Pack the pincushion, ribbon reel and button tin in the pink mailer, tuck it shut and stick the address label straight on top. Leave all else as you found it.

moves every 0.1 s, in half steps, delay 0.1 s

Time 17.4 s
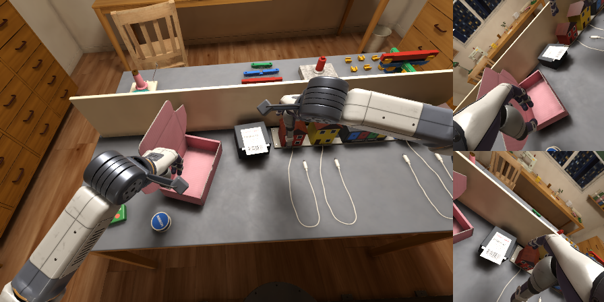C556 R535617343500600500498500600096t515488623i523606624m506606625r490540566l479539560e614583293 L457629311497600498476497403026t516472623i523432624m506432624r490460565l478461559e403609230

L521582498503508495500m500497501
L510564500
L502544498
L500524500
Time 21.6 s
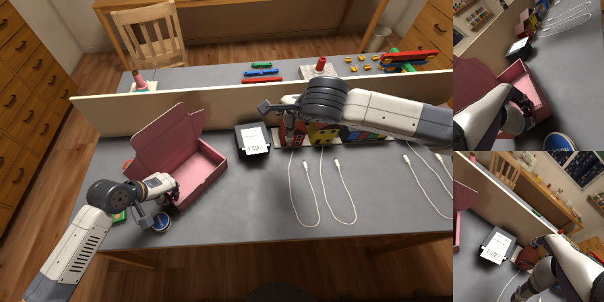C556 R535617343500600500498500600096t515488623i523606624m506606625r490540566l479539560e614583293 L445659310500600500429500430004t516466624i525447626m506446624r490458557l478459552e401617218

L475500513500540502500
L478500516500540500500
Re500500500 L482500516500540500500e506490546
L485500519500540502500
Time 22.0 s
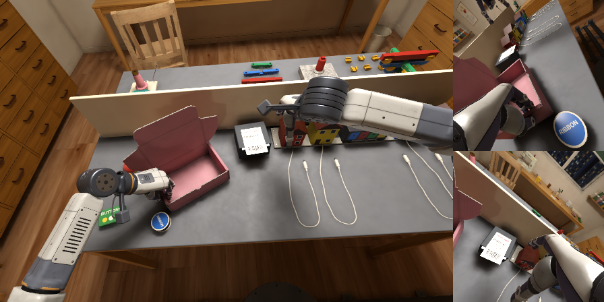C556 R535618343500600500498500600096t515488623i523606624m506606625r490540566l479539560e614583293 L439659313500600500412500453004t516466624i525447626m506447625r490458556l478458551e402616225

L489500522502540502500i495513494r500499500
L495502523500540500500
L497500524500540500500
L503500525500540500500
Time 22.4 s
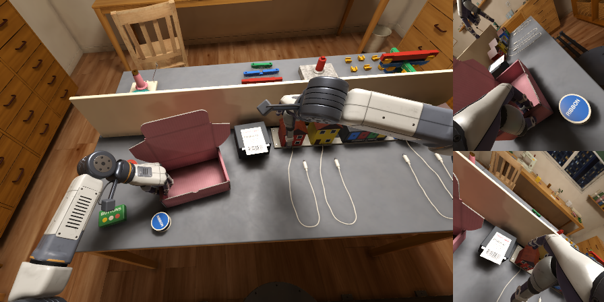C556 R535617343500600500498500600096t515488623i523606624m506606625r490540566l479539560e614583293 L437659317500600500402500480004t515466624i522447626m506447624r490457556l478458551e404614236

L506500526500540502500
L512500527500540502500
L517500526500538500500t501478491i499515493m500505497e527490563
L517500524500534500500
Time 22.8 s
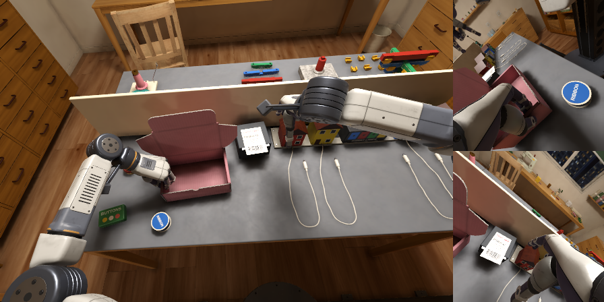C556 R535618343500600500498500600096t515488623i523606624m506606625r490540566l479539560e614583293 L438659323500600500400500509004t516466624i521446626m506448624r490457556l478458551e408614249

L518500522500530502500t500483494i499511495m500504498
L516500518500524500500t500494499i498503499m500502499
L515500516500520500500t502501500i498497501m499501499
Lt502503500i498495501m499499500
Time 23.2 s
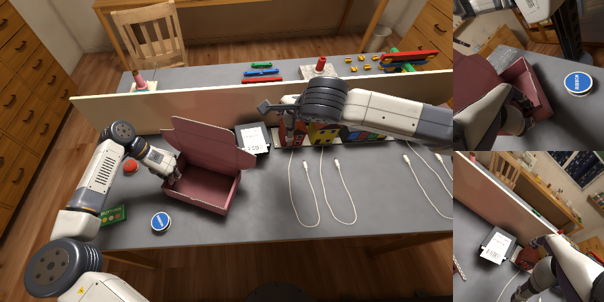C556 R535618343500600500498500600096t515488623i523606624m506606625r490540566l479539560e614583293 L442659327500600500405500531005t514467624i524447625m506446625r490457556l478458551e414613259

Lt501504499i499494500m500496499
Lt500514500i499483500m500483500r500502503l501502504
L500500500500500500500t500511500i501485500m501484501r500501503l500501503
Lt499505500i501490500r500502506l501502506
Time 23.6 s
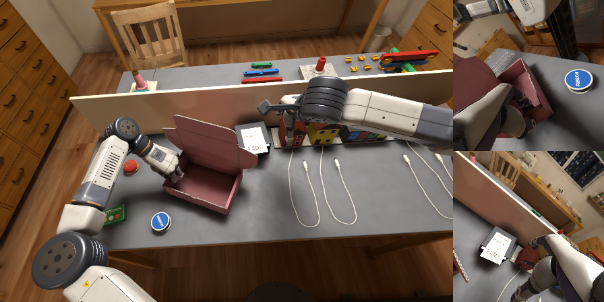C556 R535617343500600500498500600096t515488623i523606624m506606625r490540566l479539560e614583293 L443659328500600500406500535019t516473624i522439626m506440624r490457557l478459552e415612261

Ll500501503
Lr500500502l500500503
Li501500499r500500502l500500502
R502502500497504503500 Lr500500502
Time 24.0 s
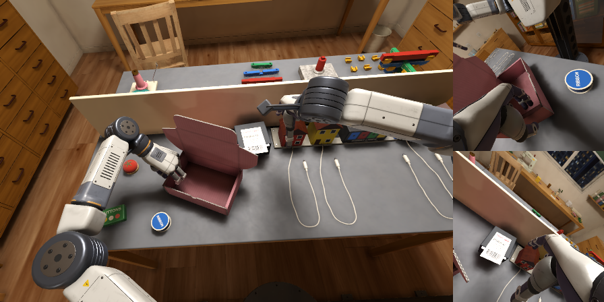C556 R535617343500600500498500600096t515488623i523606624m506606625r490540566l479539560e614583293 L443659328500600500407500535035t515478624i523429626m506429625r490459562l478460557e415612261

R503504503494510507500 Li501500500
R505506503494514509500 Lr500500502l501500501
R505506503491518512500e504498499
R507506506488524516500 Ll501500501
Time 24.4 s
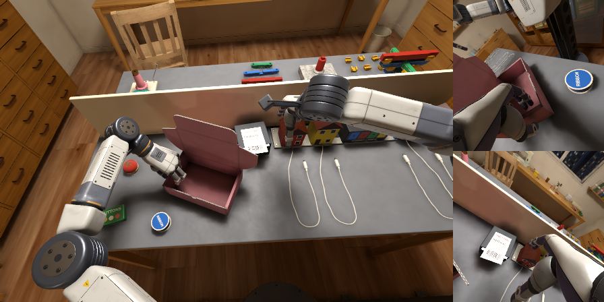C556 R535619343495600496506504600096t515488623i523606624m506606625r490540566l479539560e614584293 L443659328500600500406500535035t515478624i524429625m506429625r490459565l478461559e415612261

R509508506487530520500e507496497
R512510509485534521500e511498496 Lr500501501
R514508509482540525500e511498496
R514510511480546526500e511500498
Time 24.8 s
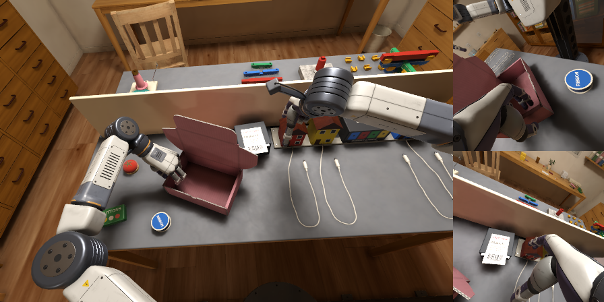C556 R537620345476596489530519594096t515488623i523606624m506606625r490540566l479539560e617584293 L443659328500600500406500535035t515478624i524429626m506429625r490460566l479461559e415612261

R516510512479550528500e511500498
R519510515477554530500e513500497
R521508515475560531500e515500495
R525506518473566531500e515500497
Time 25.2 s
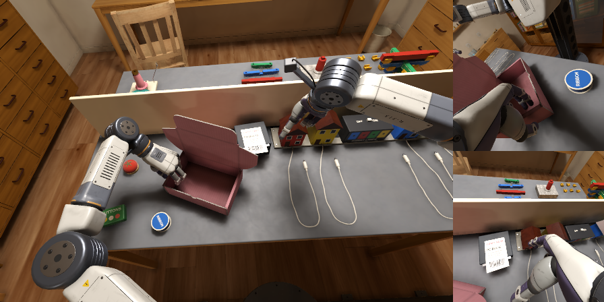C556 R540622348451586488557542571096t515488623i523606624m506606625r490540566l479539560e620584292 L443659328500600500406500535035t515478624i524429626m506429625r490460566l479461559e415613261

R527504518471570530500e515500497
R530506521469574530500e515500495
R532504521466578531500e518500494
R536502522464582531500e518500494
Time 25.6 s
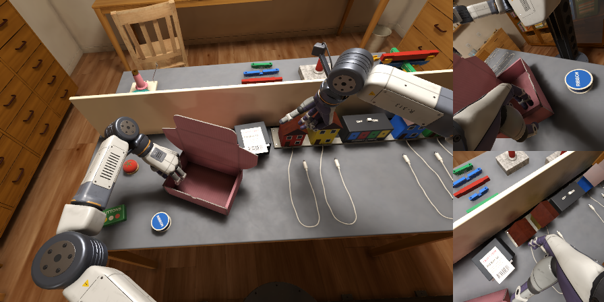C556 R545622352430571504570568523096t515488623i523606624m506606625r490540566l479539560e623584291 L443660328500600500406500535035t515478624i524429626m506429625r490460566l479461559e415612261

R540500523462586531500e520502494
R542500524461588528500e520502494
R544500522457588527500e520502494
R547498521453590526500e518502494
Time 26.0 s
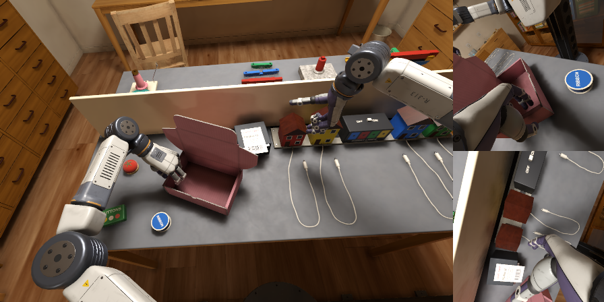C556 R552622357426561528553579470096t515488623i523606624m506606625r490540566l479539560e626584290 L443659328500600500406500535035t515478624i524429626m506429625r490460566l479461559e415612261

R549498517451590526500e520502492
R550494515449590526500e522502493
R548492513447590527500e522502493
R549490511443586526500e520502492
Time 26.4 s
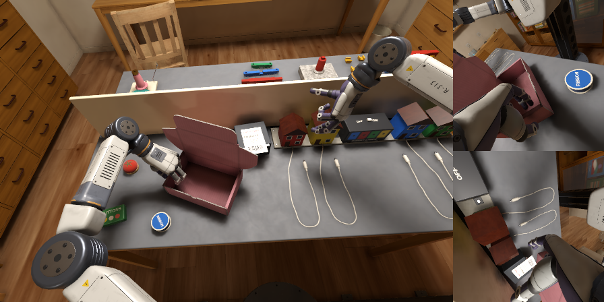C556 R563621362441562551502565424096t515488623i523606624m506606625r490540566l479539560e630584288 L443659328500600500406500535035t515478624i524429626m506429625r490460566l479461559e415612261

R549486511441584526500e520504492
R545482508439582525500e520504492
R546480506439578527500e523504491
R544474506439574527500e521502490
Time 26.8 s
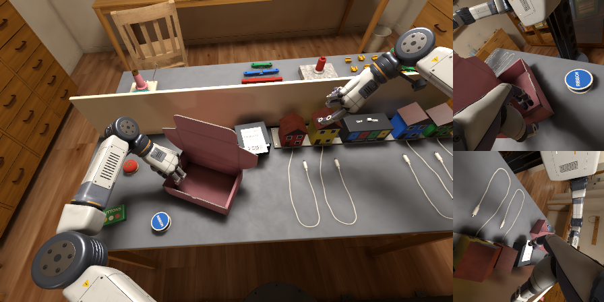C556 R574619364460576552443524421096t515488623i523606624m506606625r490540566l479539560e634585287 L443659328500600500406500535035t515478624i524429626m506429625r490460566l479461559e415612261

R542470505436570529500e519502490
R539466507436566529500e518504492
R539464507438560529500e518504492
R539462507440554530500e518504492
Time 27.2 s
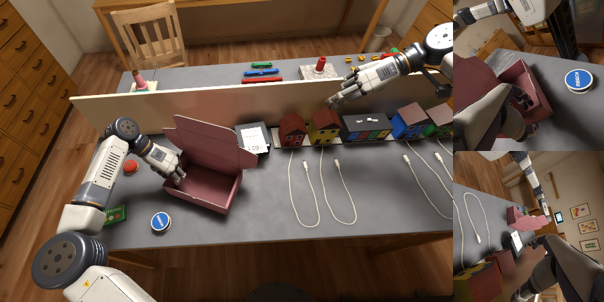C556 R584611364463588530410474464096t515488623i523606624m506606625r490540566l479539560e639586284 L443659328500600500406500535035t515478624i524429626m506429625r490460566l479461559e415612261

R539458507442550532500e518504492
R537456508444546533500e518502492
R539456509446540531500e514502491
R537456508448536531500e514502493
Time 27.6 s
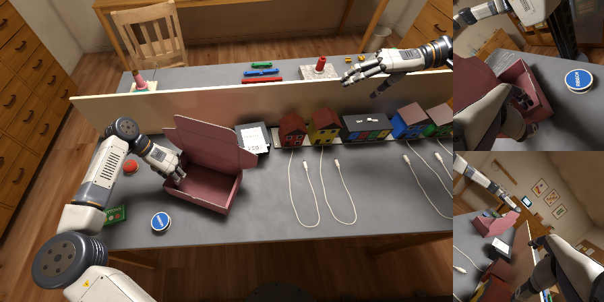C556 R590603365451586510414450506096t515488623i523606624m506606625r490540566l479539560e642586283 L443659328500600500406500535035t515478624i524429626m506429625r490460566l479461559e415612261

R537458508452532530500e516504493
R537458508457528529500e516504493
R535462508461522528500e510502494
R533464507463520527500
